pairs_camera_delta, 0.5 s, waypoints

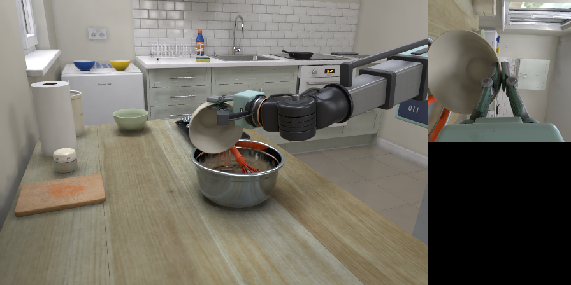R 2 -94 777, -68 -21 70, -7 -94 -34, 5. Camera 428, 2 -94 -35

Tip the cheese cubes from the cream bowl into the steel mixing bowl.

position x=-52 y=-39 z=+60 rotation rx=-22.1 ry=+9.7 rz=-0.5 grip=-5
